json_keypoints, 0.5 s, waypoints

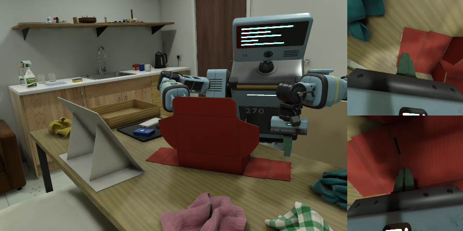R 606 -279 15, -1 -1 -100, 10 100 -1, 2. L 620 96 77, 5 -1 -100, -6 -100 0, 0. Base. Camera 1561 56 475, -90 -35 -27, -35 93 -6
{"right": {"points": [607.2, -278.6, 134.9, 604.5, -290.5, 15.0, 606.8, -268.1, 14.9]}, "left": {"points": [614.1, 97.1, 197.0, 619.0, 86.2, 77.2, 620.1, 106.2, 77.1]}, "base": [0.0, 0.0, 0.000]}

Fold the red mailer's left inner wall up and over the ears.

{"right": {"points": [606.8, -279.3, 127.1, 605.1, -290.0, 7.2, 607.1, -270.1, 7.1]}, "left": {"points": [617.5, 137.0, 141.9, 618.0, 126.7, 21.9, 619.1, 146.7, 21.9]}}
